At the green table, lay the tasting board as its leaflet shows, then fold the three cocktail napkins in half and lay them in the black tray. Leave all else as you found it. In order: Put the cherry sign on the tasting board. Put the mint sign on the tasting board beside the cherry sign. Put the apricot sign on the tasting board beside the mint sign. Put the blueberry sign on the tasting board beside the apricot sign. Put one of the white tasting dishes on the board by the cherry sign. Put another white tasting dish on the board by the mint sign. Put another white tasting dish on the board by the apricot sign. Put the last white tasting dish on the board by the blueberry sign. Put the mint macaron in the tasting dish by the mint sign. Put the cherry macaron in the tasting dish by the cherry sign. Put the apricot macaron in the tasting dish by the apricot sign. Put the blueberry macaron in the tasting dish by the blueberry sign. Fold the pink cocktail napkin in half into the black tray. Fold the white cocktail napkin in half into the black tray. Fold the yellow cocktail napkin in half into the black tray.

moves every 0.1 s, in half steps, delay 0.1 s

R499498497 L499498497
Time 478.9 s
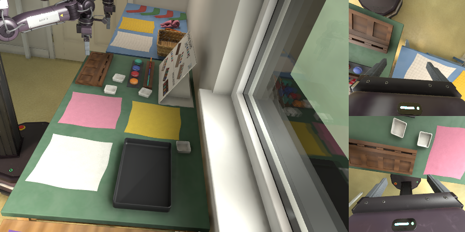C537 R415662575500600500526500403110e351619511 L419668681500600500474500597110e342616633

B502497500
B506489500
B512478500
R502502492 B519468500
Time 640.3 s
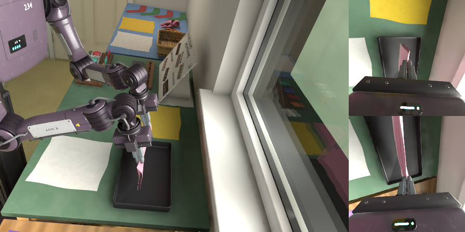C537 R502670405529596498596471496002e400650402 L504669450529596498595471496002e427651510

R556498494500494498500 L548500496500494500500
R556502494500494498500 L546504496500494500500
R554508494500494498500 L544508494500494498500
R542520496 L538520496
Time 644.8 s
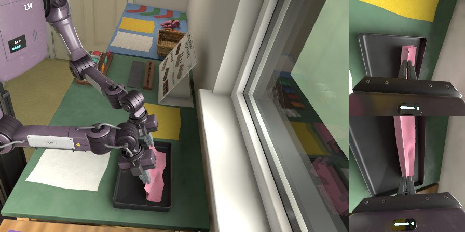C537 R509692403539592500592461501002e397651401 L508692448539592500592461501002e425652513

R498498500
hold
hold
hold
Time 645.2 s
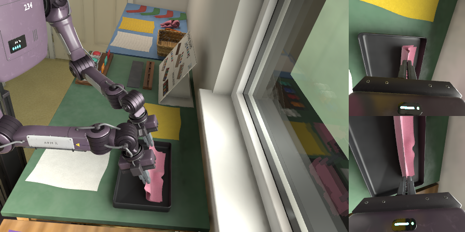C537 R509692403539592500592461501002e397651401 L508692448539592500592461501002e425652513

R494502500500500498500 L494502500500500498500
R492504500500500496500 L490506500500500496500
R488508500500500496500e486506506 L488508500500500496500
R486510500500500494500 L486508500500500496500
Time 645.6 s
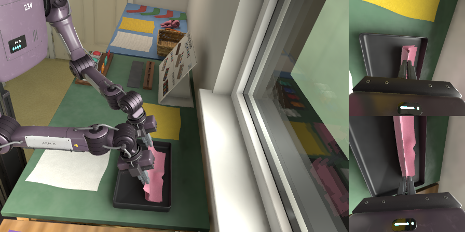C537 R507693403540591501591460501002e395652401 L507693448541591500591459501002e424652515

R484512500500500494500 L484512502500500494500
R482514500500500492500 L482514500500500492500
R480516500500500492500 L480516500500500492500
R478518500500498492500 L480518500500500492500
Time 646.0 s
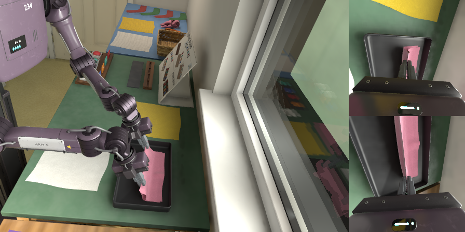C537 R504696403545589501589455501002e390654401 L504696448545590500590455501002e424652518

R478518500500500492500 L478518500500500492500e498498514
R480518500500500490500 L480518500500500490500e500498514
R480518500500500490500 L478518500500500492500
R480518500500500492500 L480518502500500492500
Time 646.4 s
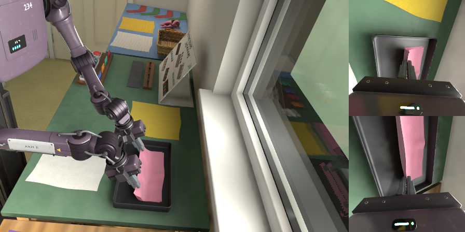C537 R500701403551586501586449501002e381656400 L499701448551586500586449501002e424651523

R480516500500500494500 L482516500500500492500
R482516500500500494500 L484516500500500494500
R486514500500500494500 L484514500500500496500
R486512500500500496500 L486512502500500496500
